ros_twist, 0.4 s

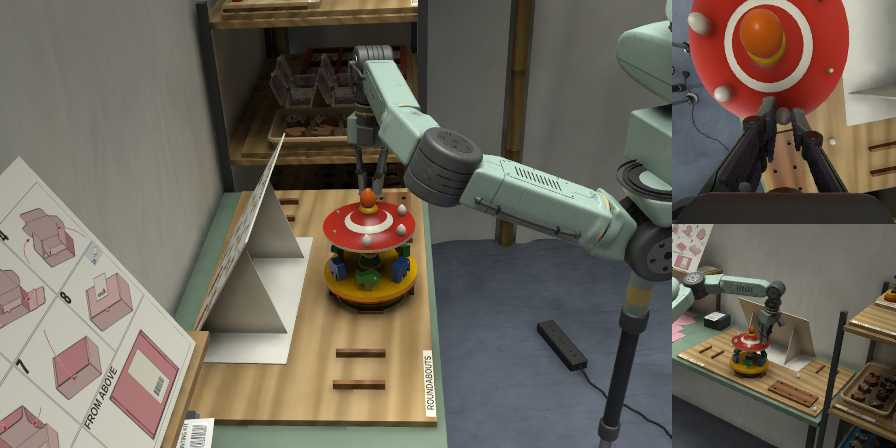R 562 -413 210, 10 14 -98, 84 -54 1, 16. Base. Camera 933 808 916, -20 -83 -53, -96 27 -6

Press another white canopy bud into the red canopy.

twist: {linear: {x: -0.001, y: 0.001, z: -0.005}, angular: {x: 0.00, y: 0.00, z: 0.00}}
gripper: {position: 0.009}
cmd_vel: {linear: {x: 0.000, y: 0.000}, angular: {z: 0.000}}
